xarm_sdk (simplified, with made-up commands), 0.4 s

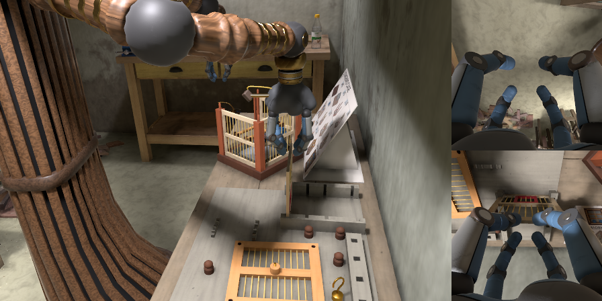R 659 -169 212, 0 0 -100, 78 62 0, 32, tips 0 -26 178, 26 0 178, 0 26 179, -26 0 179. L 366 939 105, 0 1 -100, 67 -74 -1, 60, tips 0 40 179, 39 0 179, 0 -40 179, -40 0 179. Camera 584 -1123 673, -9 89 -44, 100 7 -7
right.set_servo_cartesian([658.6, -169.2, 212.0, 180.0, 0.0, 128.4])
right.set_gripper_position(139)
right.move_thumb(0.0, -25.8, 178.3)
right.move_index(25.8, 0.4, 178.3)
right.move_middle(0.3, 25.8, 178.8)
right.move_ring(-25.8, -0.1, 178.7)
left.set_servo_cartesian([366.2, 939.2, 105.0, -179.6, -0.1, 42.2])
left.set_gripper_position(261)
left.move_thumb(0.0, 40.0, 179.1)
left.move_index(39.3, 0.2, 178.8)
left.move_middle(0.0, -39.6, 178.8)
left.move_ring(-39.8, 0.0, 178.8)

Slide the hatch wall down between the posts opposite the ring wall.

right.set_servo_cartesian([657.5, -172.8, 182.5, 180.1, 0.0, 127.9])
right.set_gripper_position(138)
right.move_thumb(0.0, -25.9, 178.3)
right.move_index(25.9, 0.3, 178.3)
right.move_middle(0.5, 25.4, 178.9)
right.move_ring(-25.2, -0.3, 178.9)
left.set_servo_cartesian([366.4, 939.2, 104.9, -179.6, 0.0, 42.2])
left.set_gripper_position(263)
left.move_thumb(0.0, 39.9, 179.0)
left.move_index(39.1, 0.0, 179.2)
left.move_middle(0.3, -40.4, 179.1)
left.move_ring(-40.3, 0.0, 179.0)
